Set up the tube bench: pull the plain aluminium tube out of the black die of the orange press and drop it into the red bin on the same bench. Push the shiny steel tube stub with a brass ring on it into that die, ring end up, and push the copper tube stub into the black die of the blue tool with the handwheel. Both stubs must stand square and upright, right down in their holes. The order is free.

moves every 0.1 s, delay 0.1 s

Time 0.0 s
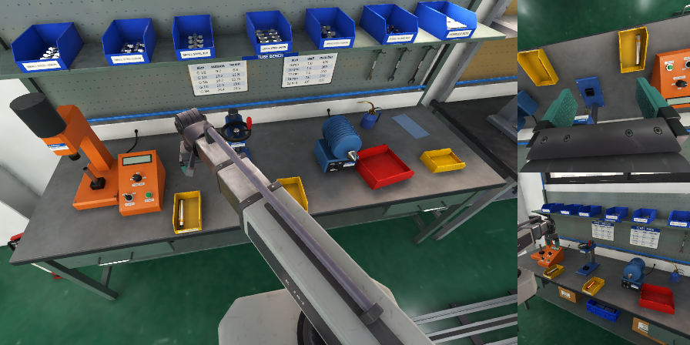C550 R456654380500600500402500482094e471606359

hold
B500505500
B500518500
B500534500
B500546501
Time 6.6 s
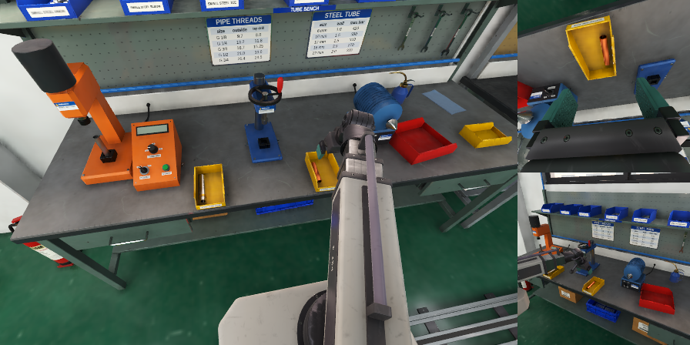C550 R568651397495593536401500487094e564604355

R500529500e500523501
R500529500e500523501
R500529500e500523501
R500529500e500523501
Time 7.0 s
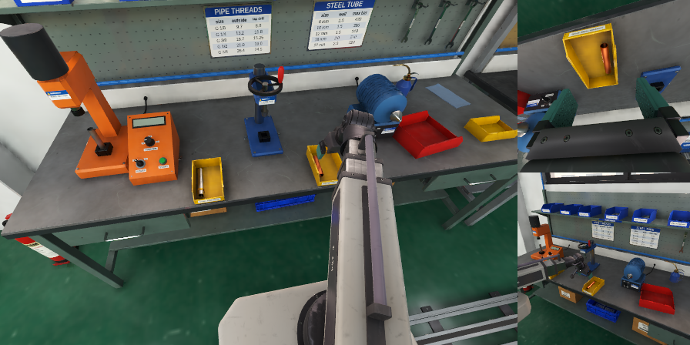C550 R568651397495593536401500487094e564604355

R500528500e500523500
R500525500e501523499
R500522500e501522498
R500515500e501516499
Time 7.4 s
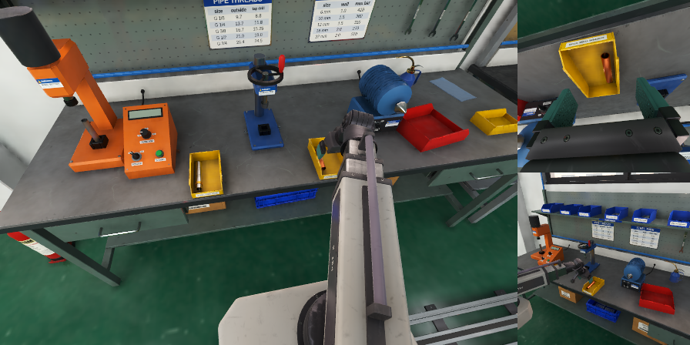C550 R568651397495593537401500487094e564604355

R500508500e500508500
hold
hold
hold
hold
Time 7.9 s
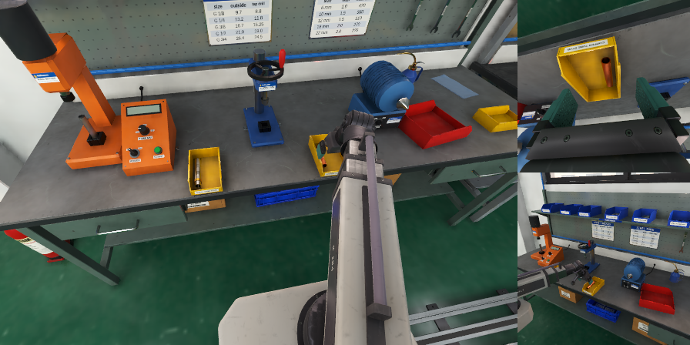C550 R568651397495593537401500487094e564606354

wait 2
R500498510503501503460
R500495520506501507460
R499493527508501509460
R498492528508502509460
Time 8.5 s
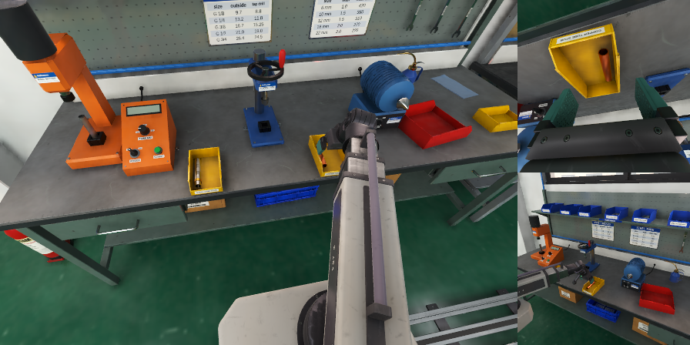C550 R568649403488589544401493488083e567606358

R498493524507502507460
R499495516505501505462
R500497508
R500498503501500501500
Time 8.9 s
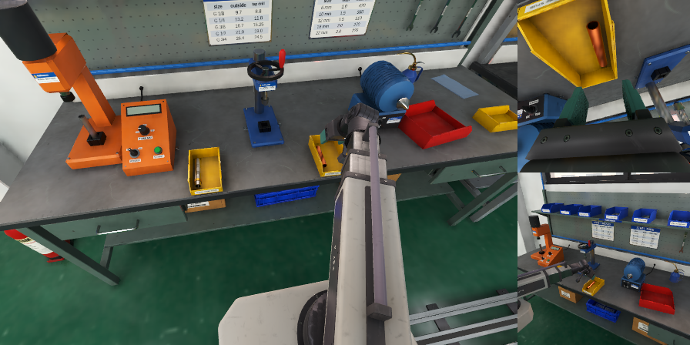C550 R567647411483585550402487489051e569606362

hold
hold
hold
R500503500
R500509500e500509500
